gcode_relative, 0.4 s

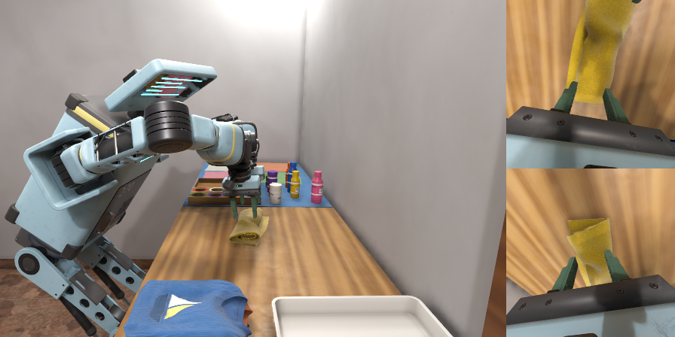R 509 -73 80, 12 11 -99, -99 6 -11, 51. L 513 74 78, 11 -12 -99, -99 4 -12, 48. Base. Camera 610 -1082 455, -8 97 -22, 100 8 2

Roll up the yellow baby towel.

T1 G91 G1 X-2.5 Y-0.2 Z-25.5 A-0.2 B-3.2 C0.0 S50.6
T2 G91 G1 X-2.8 Y0.1 Z-26.2 A-0.1 B-2.7 C0.0 S48.4
